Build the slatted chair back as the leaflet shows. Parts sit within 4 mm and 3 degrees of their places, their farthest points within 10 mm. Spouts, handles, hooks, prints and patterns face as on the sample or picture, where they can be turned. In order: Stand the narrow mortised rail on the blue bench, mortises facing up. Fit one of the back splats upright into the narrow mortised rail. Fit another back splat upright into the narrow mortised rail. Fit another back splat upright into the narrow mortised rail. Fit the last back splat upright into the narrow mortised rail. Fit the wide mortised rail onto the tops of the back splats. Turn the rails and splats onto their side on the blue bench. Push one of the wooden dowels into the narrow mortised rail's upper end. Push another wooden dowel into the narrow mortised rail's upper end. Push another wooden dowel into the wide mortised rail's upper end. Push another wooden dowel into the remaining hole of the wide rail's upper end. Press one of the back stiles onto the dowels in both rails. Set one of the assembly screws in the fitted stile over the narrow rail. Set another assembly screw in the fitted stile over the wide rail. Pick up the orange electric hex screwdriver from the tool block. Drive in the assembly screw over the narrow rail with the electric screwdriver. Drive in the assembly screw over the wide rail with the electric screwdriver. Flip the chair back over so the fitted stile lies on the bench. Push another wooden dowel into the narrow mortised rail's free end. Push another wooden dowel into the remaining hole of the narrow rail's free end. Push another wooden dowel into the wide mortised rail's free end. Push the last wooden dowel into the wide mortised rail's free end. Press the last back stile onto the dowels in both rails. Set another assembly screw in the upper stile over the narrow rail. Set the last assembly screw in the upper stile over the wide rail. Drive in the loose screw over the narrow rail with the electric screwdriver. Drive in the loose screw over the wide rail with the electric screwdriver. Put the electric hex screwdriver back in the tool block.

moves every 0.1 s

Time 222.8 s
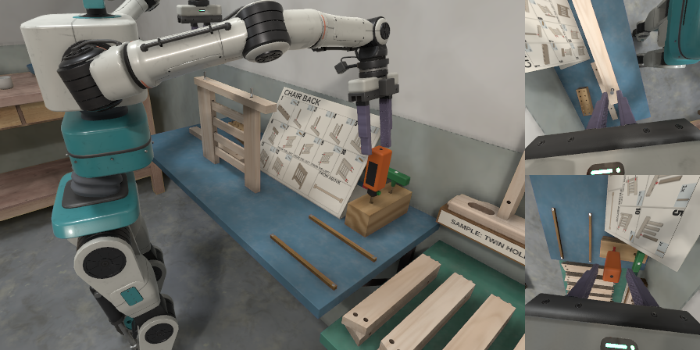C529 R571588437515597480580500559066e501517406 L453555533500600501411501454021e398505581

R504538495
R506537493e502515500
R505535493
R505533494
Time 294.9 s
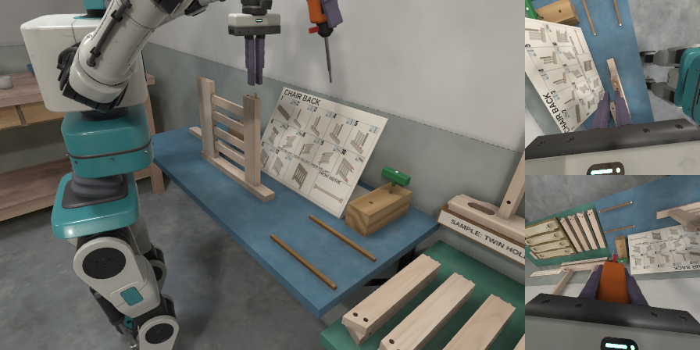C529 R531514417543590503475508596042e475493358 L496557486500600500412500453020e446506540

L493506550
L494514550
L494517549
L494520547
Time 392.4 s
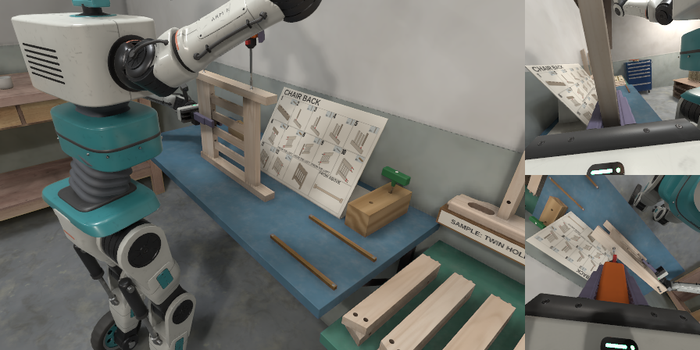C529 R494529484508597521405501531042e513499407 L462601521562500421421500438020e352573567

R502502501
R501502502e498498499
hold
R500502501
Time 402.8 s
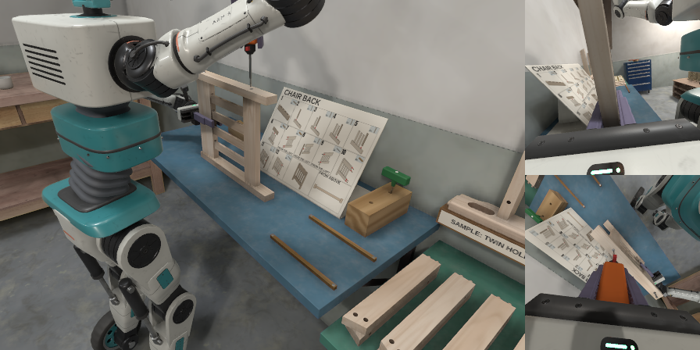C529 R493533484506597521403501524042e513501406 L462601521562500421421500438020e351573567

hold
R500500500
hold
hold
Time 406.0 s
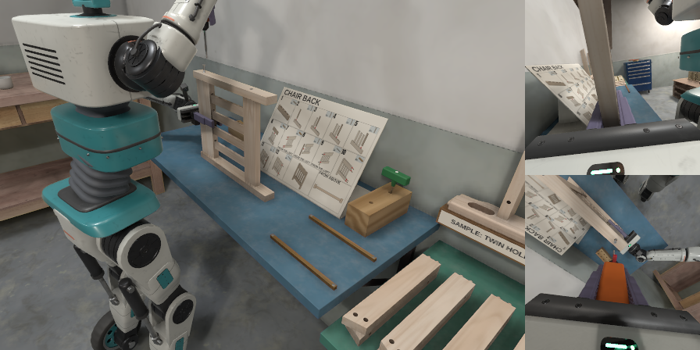C529 R455524542508597522405501532042e483479463 L462601521562500421421500438020e351573567

R500498499
hold
hold
hold
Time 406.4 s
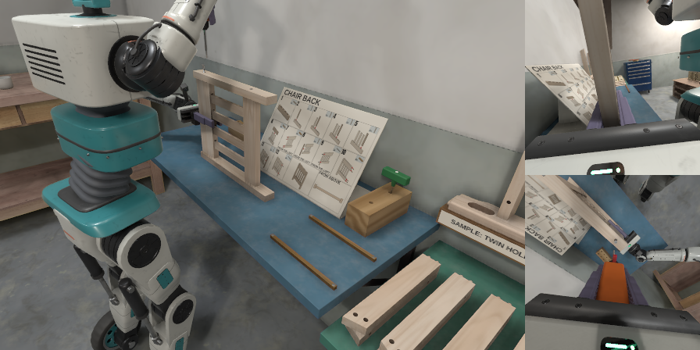C529 R455524542508597522405501532042e483479462 L462601521562500421421500438020e351573567

R498500494500499501500
R496501488
R495503486
R495506488
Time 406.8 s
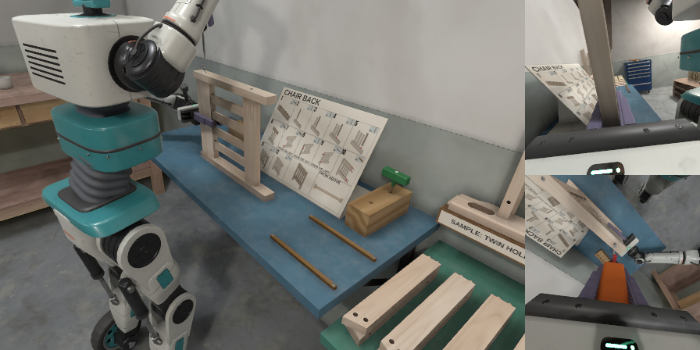C529 R454525538507597523405500531042e485478460 L462601521562500421421500438020e351573567

R497506493
R499505497
R500505499
R501504500
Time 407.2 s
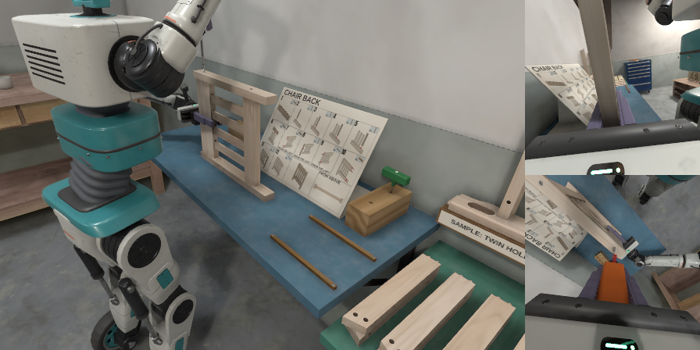C529 R453528536507597522405500531042e487479458 L462601521562500421421500438020e351573567

R500502501
R499501501
R499501500
R499500499
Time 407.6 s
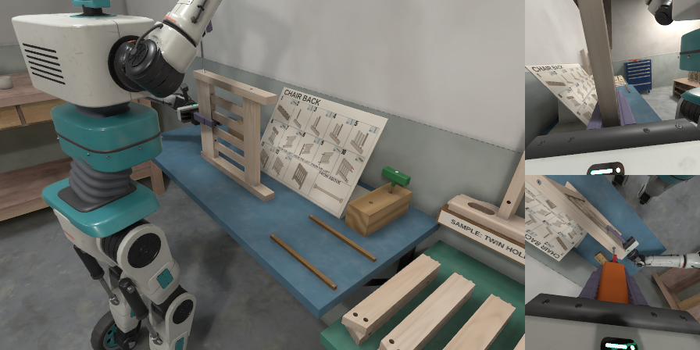C529 R453529536507597522405500531042e487479459 L462601521562500421421500438020e351573567

R500499498
R501499498
R502499499
R502499501
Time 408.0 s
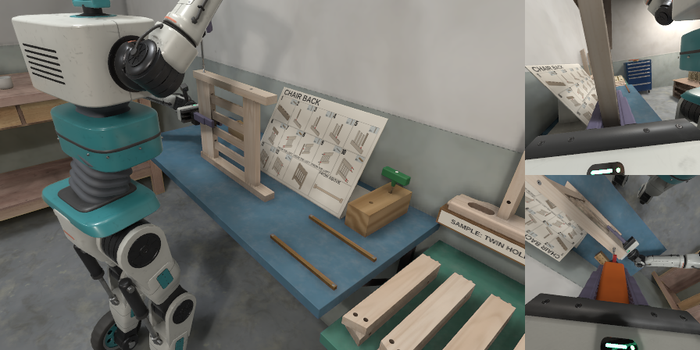C529 R453529536507597523405500531042e488479458 L462601521562500421421500438020e351573567

hold
R500499501
R499500500
R499501499
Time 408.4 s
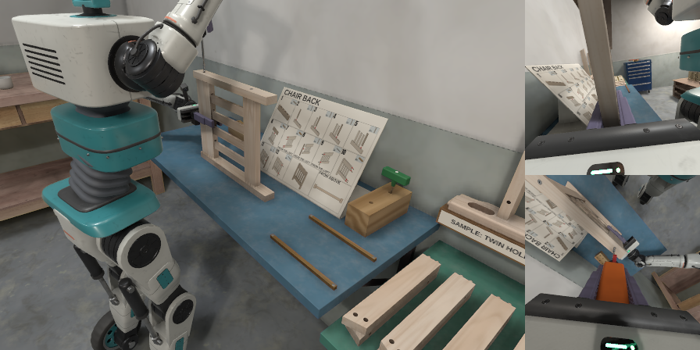C529 R453529536507597522405500531042e487479459 L462601521562500421421500438020e351573567

R499502499
R499503500e500498497
R500505500
R500507500500500500500
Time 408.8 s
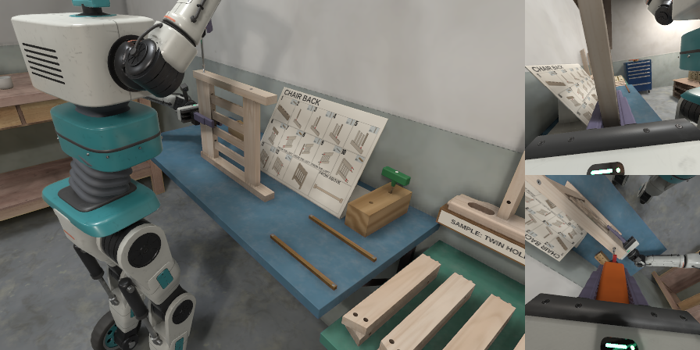C529 R453529536507597523405500531042e487479458 L462601521562500421421500438020e352573567

R500508500
hold
hold
R501508500
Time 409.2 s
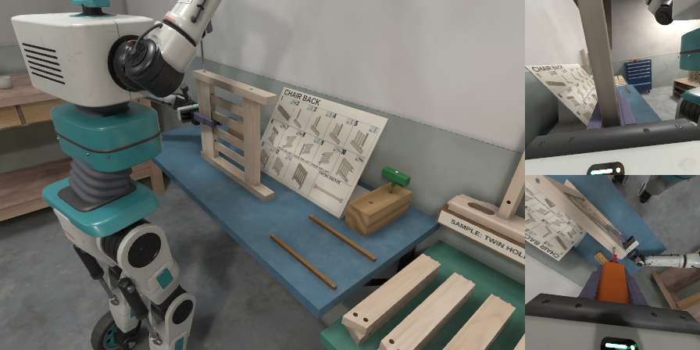C529 R453529536507597524405500531042e488479458 L462601521562500421421500438020e352573567

hold
hold
hold
R500509500
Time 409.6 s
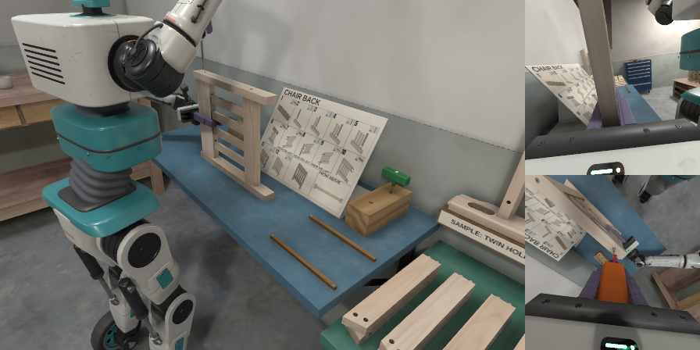C529 R453530536507597524405499530042e488479458 L462601521562500421421500438020e352573567

R500510500
R500511500
hold
hold
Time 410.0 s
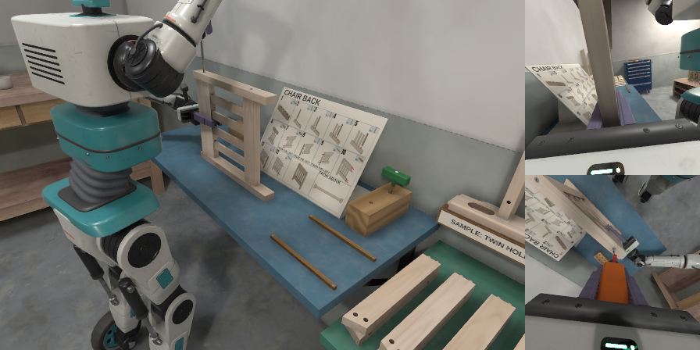C529 R453530536507597524405500530042e488479457 L462601521562500421421500438020e352573567

hold
R500510500
hold
R501510500
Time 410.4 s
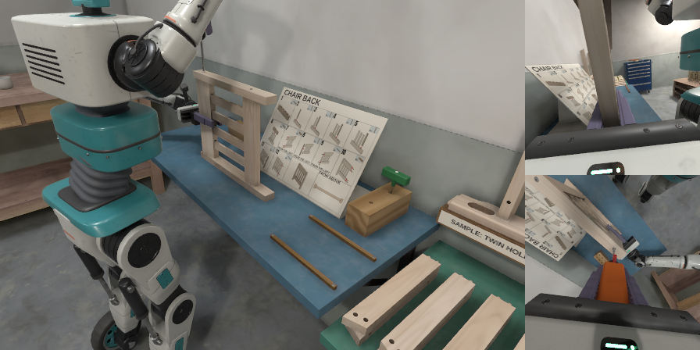C529 R453531536508597524405500530042e488479458 L462601521562500421421500438020e352573567

hold
hold
R500509500
R500509500
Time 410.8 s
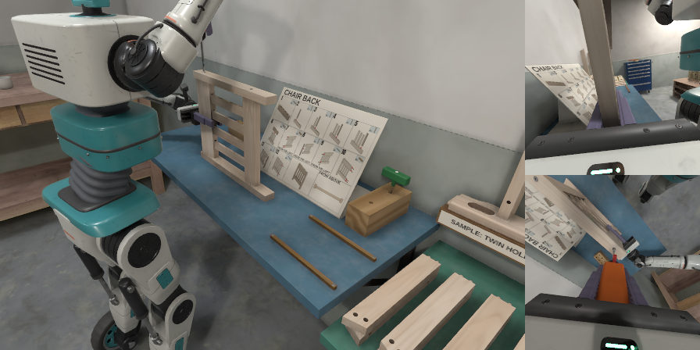C529 R453531536507597524405500530042e488479458 L462601521562500421421500438020e352573567

R500509500
hold
R501509500
hold
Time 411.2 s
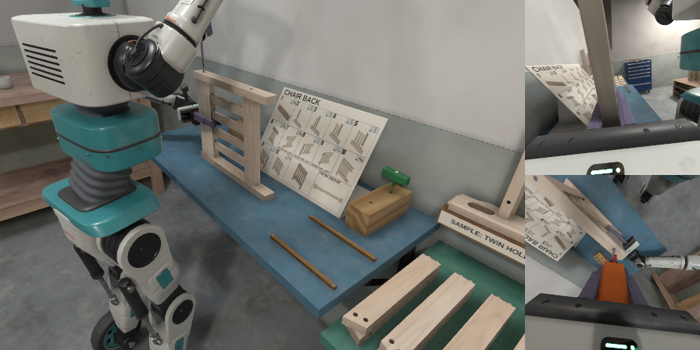C529 R453532536507597524404500530042e489479458 L462601521562500421421500438020e352573567

hold
R500508500
hold
R500508500
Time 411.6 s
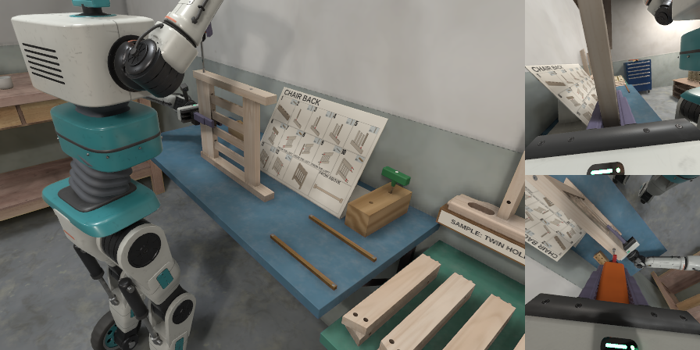C529 R453532536507597524404500529042e489480458 L462601521561500421421500439020e352573567

hold
hold
R501507500
R501507500
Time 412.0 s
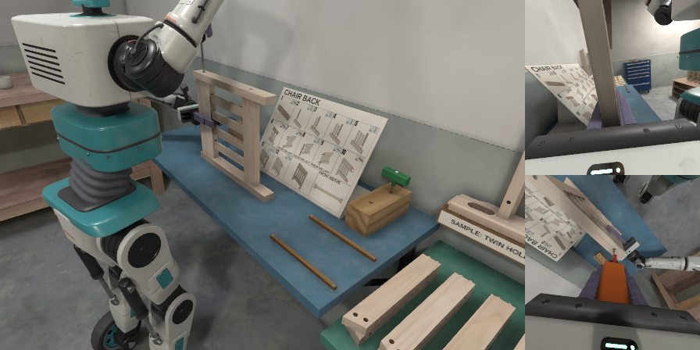C529 R453533536507597524404500529042e489480458 L462601521561500421421500439020e352572567

R501507500
hold
hold
R501506500
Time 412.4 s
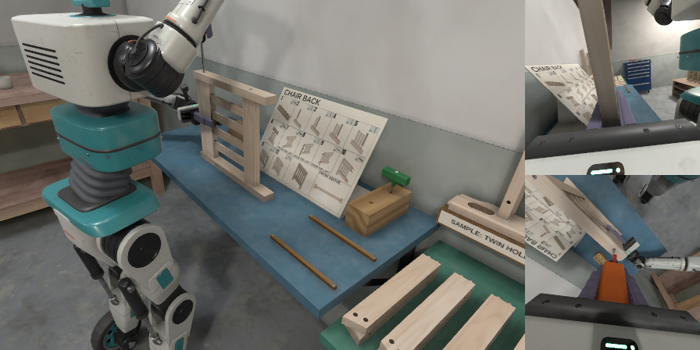C529 R453533536507597524404500529042e489480458 L462601521561500421421500439020e352572567

R501506500
R501506500
R501506500
R501506500
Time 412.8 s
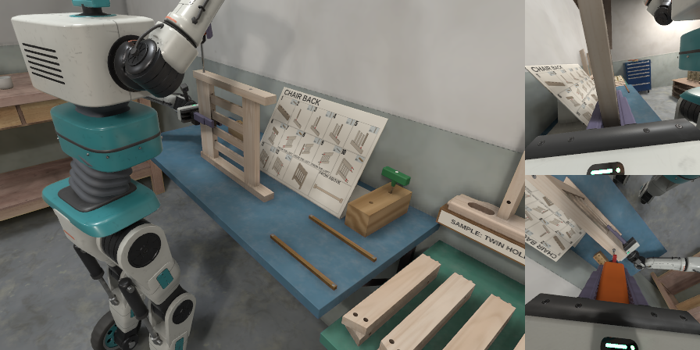C529 R453533536507597524404500529042e489480458 L462601521561500421421500439020e352572567

hold
R501506500
hold
hold
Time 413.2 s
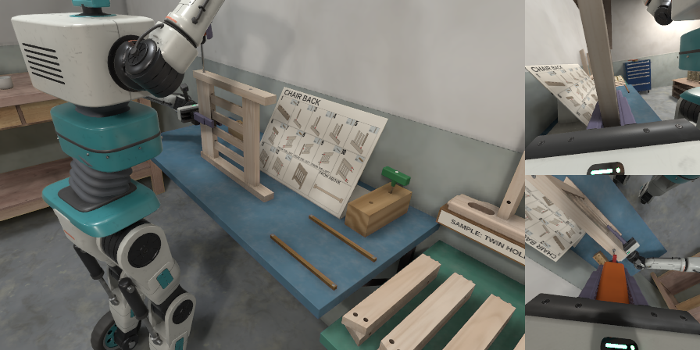C529 R453534536507597524404500529042e489480458 L462601521561500421421500439020e352572567

R501506500
hold
hold
hold
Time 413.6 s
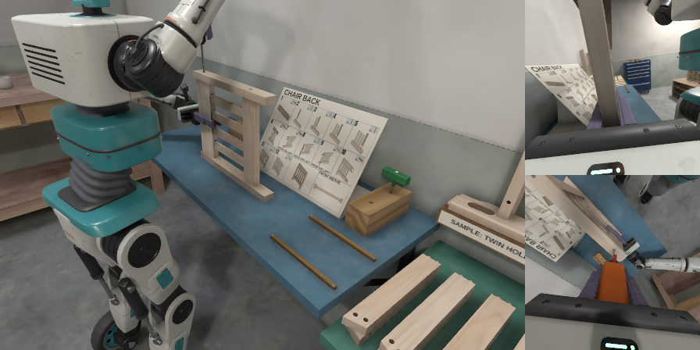C529 R453534536507597524404500528042e489480458 L462601521561500421421500439020e352572567

R501506500
hold
hold
hold
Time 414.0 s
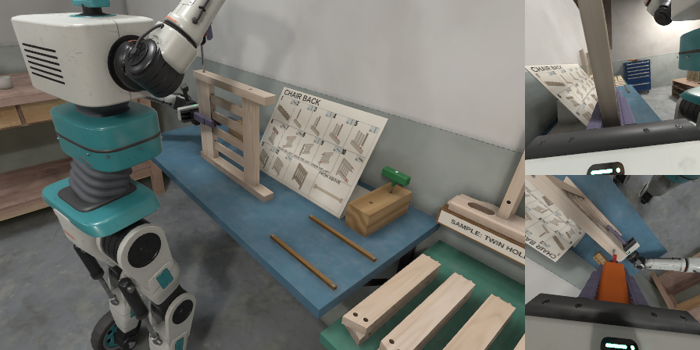C529 R453534536507597524404500528042e489480458 L462601521561500421421500439020e352572567

R501506500
hold
hold
hold
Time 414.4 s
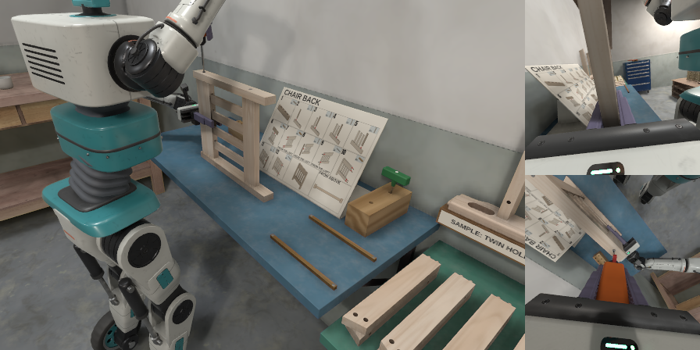C529 R453535536507597524404500528042e490480458 L462601521561500421421500439020e352572567

R501506500
hold
hold
R501506501
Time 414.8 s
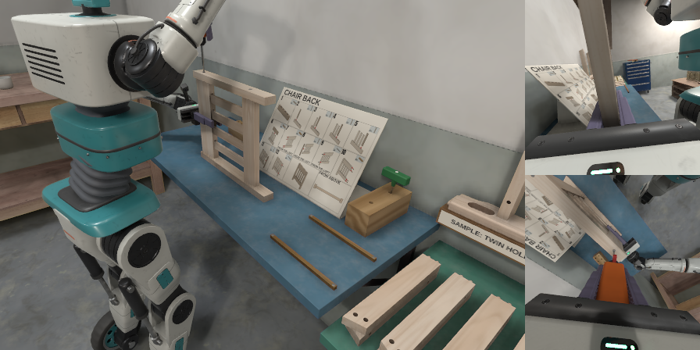C529 R453535536507597524404500528042e490481458 L462601521561500421421500439020e352572567

hold
R501506500
R501506500
hold
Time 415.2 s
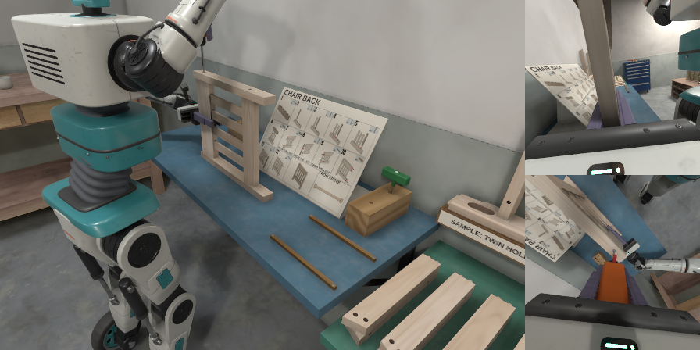C529 R453535536507597524404500528042e490481458 L462601521561500420420500439020e352572567

hold
R501506500
hold
R502506501
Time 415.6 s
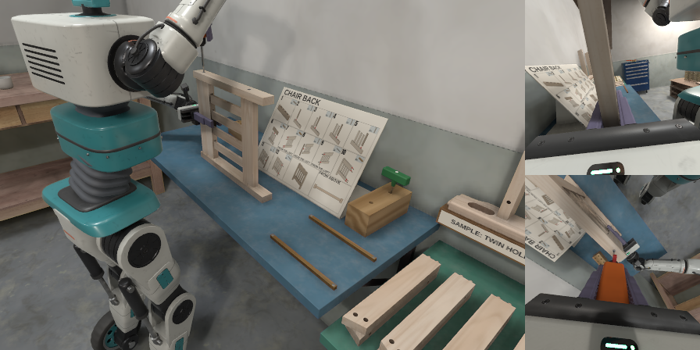C529 R453535536507597524404500527042e490481458 L462601521560500420420500440020e353572567

hold
R501507501
R501507500
hold
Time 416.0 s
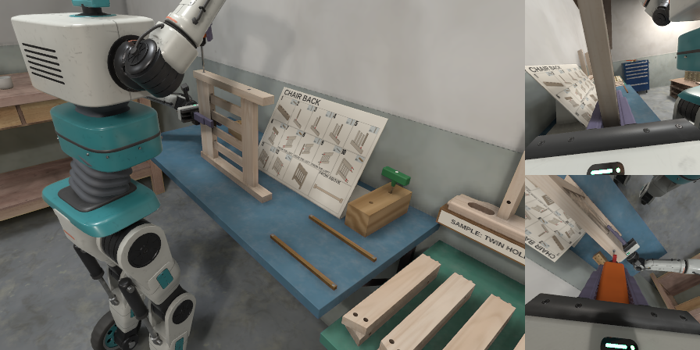C529 R453535536507597524404500528042e490481458 L462601521560500420420500440020e353572567

R502508501
hold
hold
R501509501
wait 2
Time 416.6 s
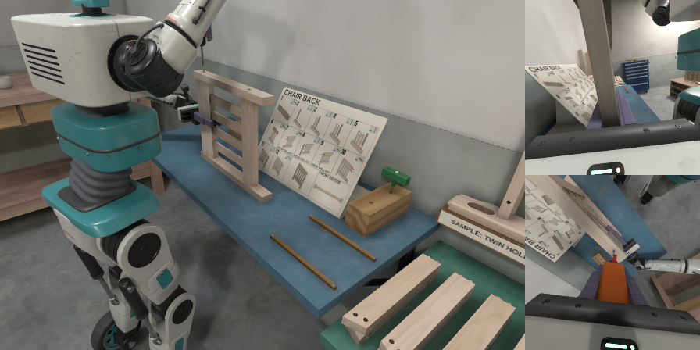C529 R453535536507597524404500528042e490481458 L462601521560500420420500440020e353572567

hold
hold
R501506501500501501500
R500503501500498500500
R500501502500497500500
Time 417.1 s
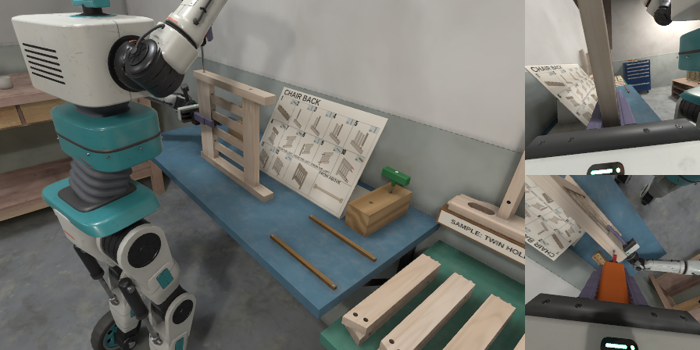C529 R453535536506597524403500525042e490481458 L462601521561500421421500439020e352572567

R499500501500497500500
R499499501
R500497500
R500494500
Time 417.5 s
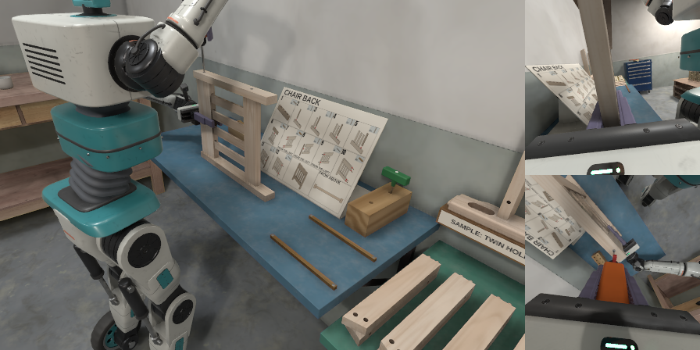C529 R453535536506597523403500523042e490481459 L462601522562500421421500438020e351573567

R500492500
R499494500
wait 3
L500500500
L500500500500500500530
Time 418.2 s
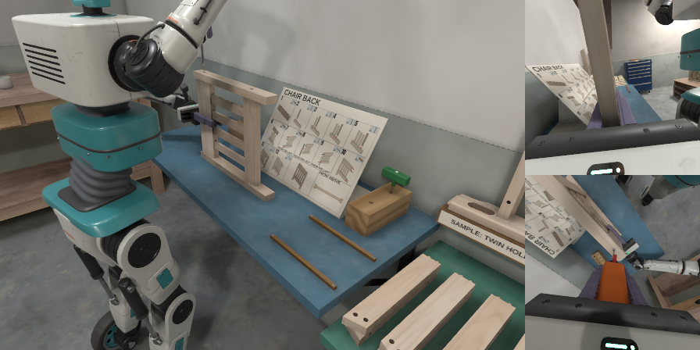C529 R453533536506597524403500523042e490481458 L462601522562500421421500438020e351573567

hold
hold
hold
hold
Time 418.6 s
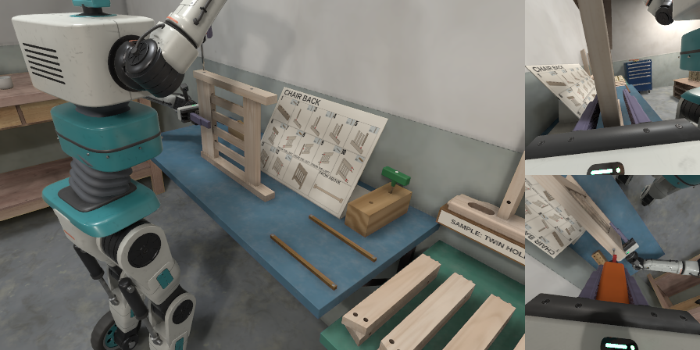C529 R453533536506597524403500523042e490481458 L462601522562500421421500438050e351573567

hold
R501497499 L499500502
R504485496499502501500 L491500512
R508473490499505501500e496491489 L482500523
R517469479499509501500e500489479 L475500532
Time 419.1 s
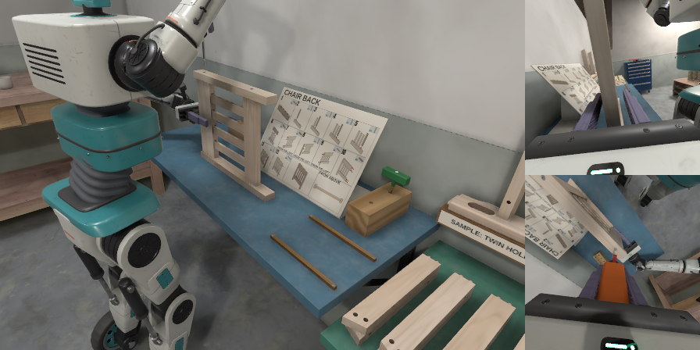C529 R455527534505597523404499526042e489479456 L458601527562500421421500438050e349571568

R527472469498514501500e507492472 L472499536
R536477465498517502500e511496470 L473499534
R539484466497518502500e513499471 L476500530
R540491469497519502500e513502474 L482501524500500500500
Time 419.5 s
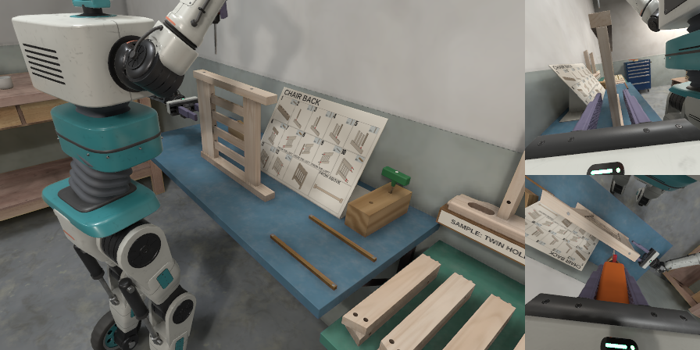C529 R469517520508598519413497548042e494477443 L447601542562500421421500438050e342568569

R541498471497519501500e513504475 L487500517
R542504473497519501500e513507477 L493500508
R542508476497519501500e514509479
R542512478498519501500e514510480
